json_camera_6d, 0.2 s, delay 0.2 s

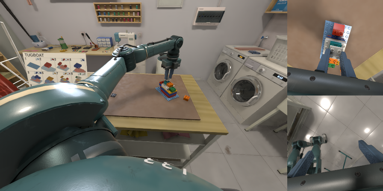R 485 296 16, 0 75 66, 71 47 -53, 110. L 165 -124 643, -1 75 66, 89 -29 35, 25. Base. Head 45 41. Camera 463, 0 -75 -66
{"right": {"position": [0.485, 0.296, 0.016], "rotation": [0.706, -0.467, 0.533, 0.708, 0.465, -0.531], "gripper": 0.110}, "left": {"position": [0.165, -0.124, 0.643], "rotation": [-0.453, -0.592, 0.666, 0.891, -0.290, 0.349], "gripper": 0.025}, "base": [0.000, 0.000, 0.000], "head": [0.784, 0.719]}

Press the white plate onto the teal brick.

{"right": {"position": [0.485, 0.296, 0.016], "rotation": [0.706, -0.467, 0.533, 0.708, 0.465, -0.531], "gripper": 0.110}, "left": {"position": [0.164, -0.119, 0.647], "rotation": [-0.457, -0.584, 0.671, 0.890, -0.299, 0.345], "gripper": 0.000}, "base": [0.000, 0.000, 0.000], "head": [0.784, 0.719]}
